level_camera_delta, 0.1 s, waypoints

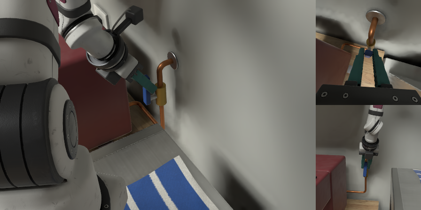R -51 531 674, 37 83 43, 67 9 -74, 18. Camera 1660, -3 66 75, 100 5 0

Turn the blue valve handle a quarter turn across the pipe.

R504503491518542521493
